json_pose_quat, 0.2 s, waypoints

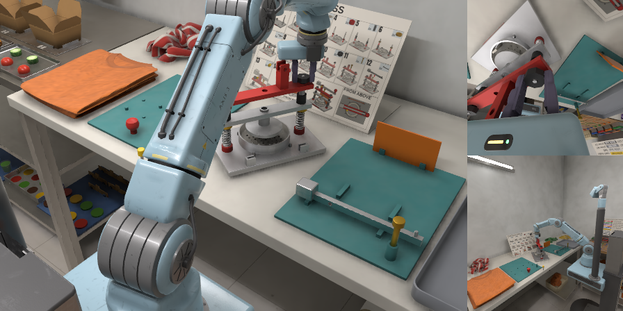R 695 116 1029, 1 0 -100, 64 -77 1, 29. Base. Camera -248 -421 1580, 62 51 -59, 63 -78 -2
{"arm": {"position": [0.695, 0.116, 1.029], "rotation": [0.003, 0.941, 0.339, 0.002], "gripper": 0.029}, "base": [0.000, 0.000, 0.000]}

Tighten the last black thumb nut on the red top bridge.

{"arm": {"position": [0.693, 0.113, 1.029], "rotation": [0.003, 0.964, 0.264, 0.002], "gripper": 0.001}}
